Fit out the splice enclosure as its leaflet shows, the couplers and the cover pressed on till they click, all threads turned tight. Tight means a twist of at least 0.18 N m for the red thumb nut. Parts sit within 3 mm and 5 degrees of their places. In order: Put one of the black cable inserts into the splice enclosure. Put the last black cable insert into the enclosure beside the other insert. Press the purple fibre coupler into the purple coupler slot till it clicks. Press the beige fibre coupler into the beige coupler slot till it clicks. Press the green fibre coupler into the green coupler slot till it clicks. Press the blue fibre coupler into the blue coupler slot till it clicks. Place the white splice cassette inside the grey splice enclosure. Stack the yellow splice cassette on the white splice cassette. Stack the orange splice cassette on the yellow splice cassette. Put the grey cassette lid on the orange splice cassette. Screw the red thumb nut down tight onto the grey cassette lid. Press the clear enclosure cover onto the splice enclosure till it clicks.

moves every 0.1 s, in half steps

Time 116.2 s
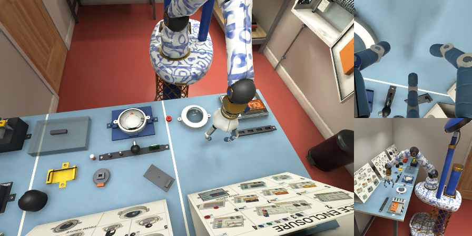C557 R546653323499600500494500400061t500454647i531518647m470517647e533543388

R398500408499542498500t500512500i489494500m511494500
R398500408499540498500t500513500i495497500m505497500
R398502408499538498500t500513500i495497500m505497500
R399504409500536500500t500507499i498499499m502499499
R400514411498534501500i492495497m507496497
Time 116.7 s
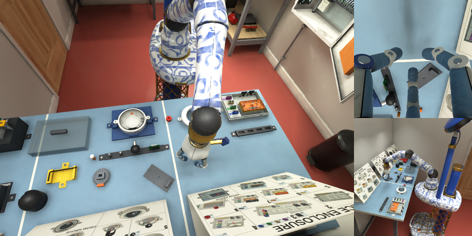C557 R519653299500600501459501409033t500473647i521512647m480512647e523556372

R406528414497530500500t500503500i498499500m501499500
R427540433497520500500t500502500i499499500m501499500
R453548459t500505498i496498498m504497498
R479538481t500502500i501501500m499501500
R494518492t500501500i499499500m501500500
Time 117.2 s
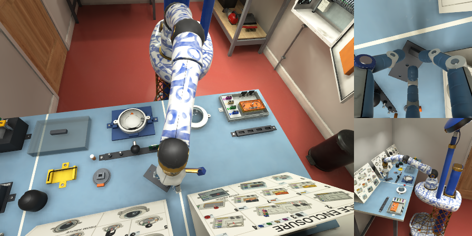C557 R503662284500600501446500416023t500477645i516509645m484509645e513576361

Rt500503499i496497498m504498498
Rt500505498i493496497m506496497
Rt500500501i503502502m496502502
hold
R498502501
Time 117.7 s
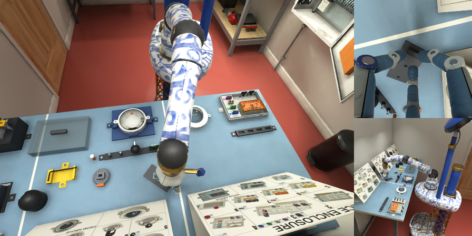C557 R503663284500600500446499416024t500479646i516509646m483510646e513576361

R495518504
R494532505i501501500
R495536504
R498528501t500503500i496498500m503498500
R498516501t500505500i495497500m505497500
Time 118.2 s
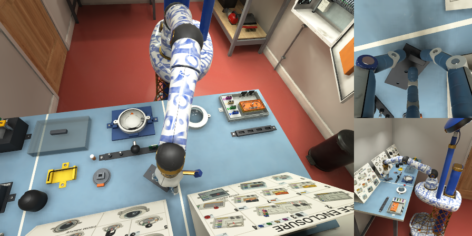C557 R502669285500600500446500416026t500479647i518511647m481511647e512579360

R500506500t500505500m505497500
Rt500505500i495497500m505497500
Rt500505500i495497500m505497500
Rt500505500i495497500m505497500
Rt500503498i494497497m506497497
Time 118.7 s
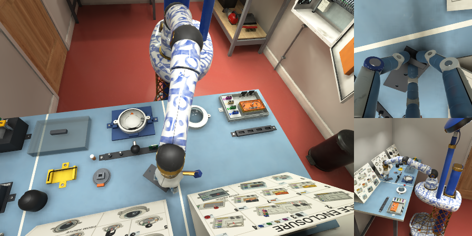C557 R502670285500600500446499416013t500486647i512507648m487507648e512579360

Rt500510494i485492490m515492490
Rt500517490i478487484m523487484
Rt500518490i476487483m524487483
Ri477488484m523488484
R500494500500498500500t500515491m523489484
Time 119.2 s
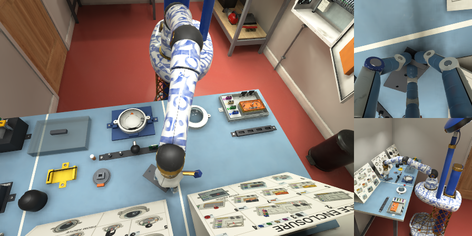C557 R502670285500600500446499416008t500489645i511505646m489505646e512579360

R501472502500496500500
R508444506500494500500
R528420524500490500500
R548414543500486500500e539412541
R572438562500484500500
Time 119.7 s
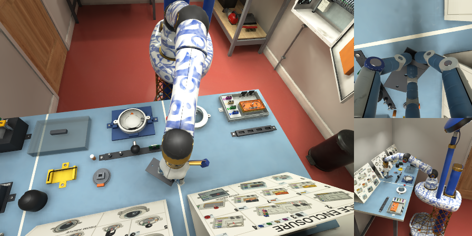C557 R507656289500600499452499412007t500489645i511505646m489505646e516566366

R589468577500482500500t500514492i476489484m524490484
R599490585502480499500
R600496586503480500500
R599500585501480502500
R599500582500480500500
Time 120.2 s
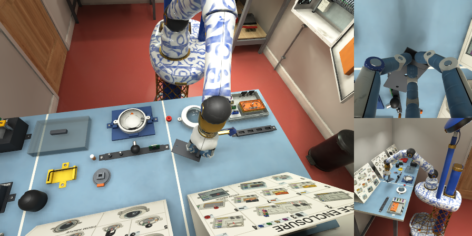C557 R532652310500600499468499405007t500489645i511506646m489505646e529548381

R599498585500478500500
R599498585501478502500
R599500585501478502500
R600500583502478499500i476489483m525491483
R597498583502480499500
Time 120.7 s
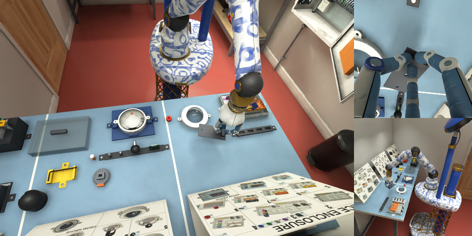C557 R558652332500600498488498401007t500489645i511506646m489505646e538539395

R597498583500480500500
R597500583500480500500
R597500583500478500500
R597500583500480500500
R599500585500482500500
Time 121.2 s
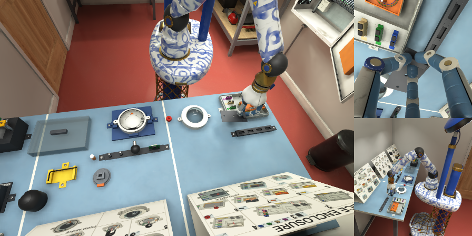C557 R584652354500600497506497400007t500489645i511506646m489505646e547537406

R597500583500482500500
R596500582500482500500
R595500580500486500500
R586506572502490499500e544518534
R559522550502494499500t500513493i475490483m525492483e538522521
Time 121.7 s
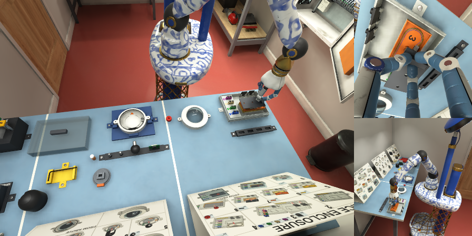C557 R608652375500600497520497402007t500489645i511506646m489505646e558540416

R532534526
R510524510
R503508503
hold
hold
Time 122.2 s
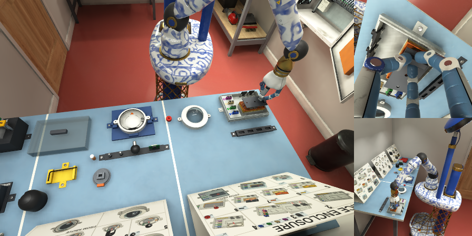C557 R613657378500600497521497402007t500489645i511506646m489505646e561543417

R499500498
R497500500499502498500
R497502500497504497500
R497506500
R500510500
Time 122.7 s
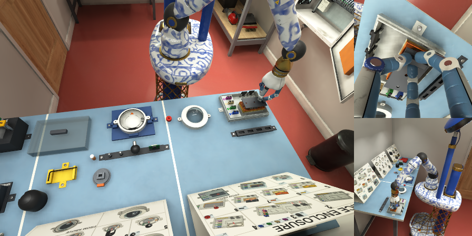C557 R612658378502600496519496402007t500489645i511506646m489505646e561543417

R500512500
R500510500
R500510500
R500510500
R500512500t500512494m526492484
